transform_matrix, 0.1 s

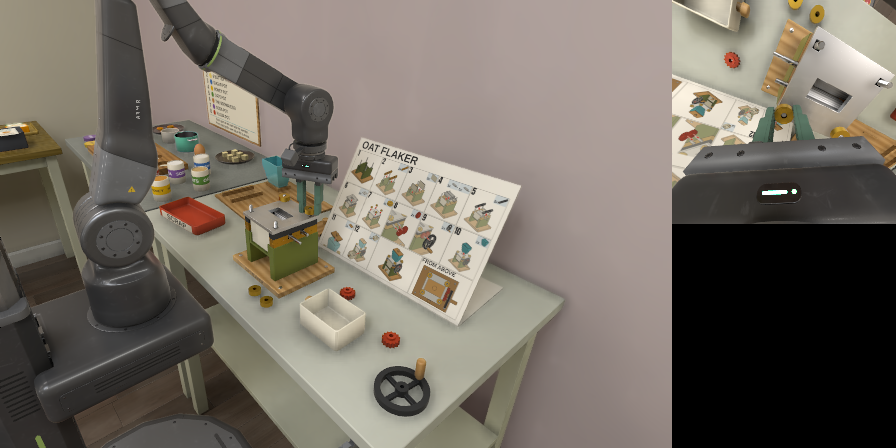R 434 -105 1022, 0 0 -100, -51 86 0, 25. Base. Camera -84 -776 1431, 59 66 -47, 76 -66 2
matrix: -0.862 -0.506 -0.001 0.434 -0.506 0.862 0.002 -0.105 0.000 0.002 -1.000 1.022; gripper: 0.025
base: 0.000 0.000 0.000

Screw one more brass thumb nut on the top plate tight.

matrix: -0.960 -0.278 -0.001 0.435 -0.278 0.960 0.002 -0.105 0.000 0.003 -1.000 1.022; gripper: 0.040
